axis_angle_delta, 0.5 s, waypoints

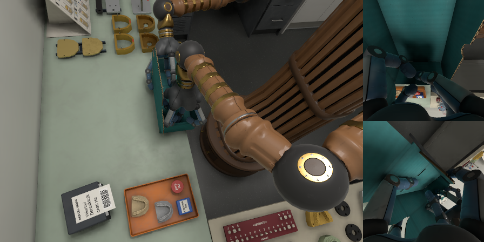R 594 -76 883, -1 80 -59, -2 59 80, 33, tips 0 -33 178, 79 13 178, 0 20 179, -86 2 180. L 596 93 890, 5 27 -96, -74 -64 -22, 0, tips 0 -20 165, 35 0 132, 0 -34 132, -41 -1 142. Base. Camera 744 398 1624, -19 -37 -91, -97 20 12

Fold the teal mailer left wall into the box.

right position: 0.0 -0.2 -0.6; rotation: 0.93 0.33 -0.14 1.6; gripper: 4.3; thumb: 0.0 -0.9 0.2; index: 0.0 -0.1 0.0; middle: 0.0 0.0 0.0; ring: 0.4 0.0 0.0
left position: 0.2 1.0 -2.8; rotation: 0.62 -0.71 0.33 0.8; thumb: 0.0 0.6 0.4; index: 0.0 0.0 0.0; middle: 0.0 0.0 0.0; ring: 0.5 0.3 -0.7
base: 0.0 0.0 0.0
